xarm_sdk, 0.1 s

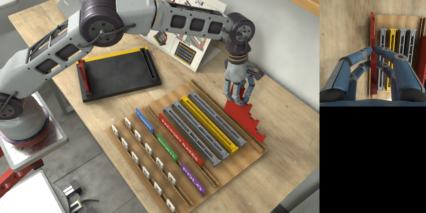R 905 -440 152, 0 -33 -95, -100 -3 1, 1, tips 19 -7 146, 18 10 146, -18 10 146, -18 -8 146. Base. Camera 332 -745 900, 36 47 -80, 79 -61 0
arm.set_servo_cartesian([904.8, -439.9, 152.4, 179.2, -19.0, -88.1])
arm.set_gripper_position(9)
arm.move_thumb(18.6, -7.4, 146.0)
arm.move_index(18.4, 10.0, 146.3)
arm.move_middle(-18.4, 9.9, 145.8)
arm.move_ring(-18.4, -7.6, 146.2)
base.move(0.0, 0.0, 0.0)

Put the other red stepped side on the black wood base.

arm.set_servo_cartesian([899.9, -423.0, 165.3, 177.2, -16.6, -79.5])
arm.set_gripper_position(0)
arm.move_thumb(18.5, 15.4, 132.5)
arm.move_index(18.4, -23.9, 124.7)
arm.move_middle(-18.4, -22.7, 125.5)
arm.move_ring(-18.4, 25.3, 124.1)
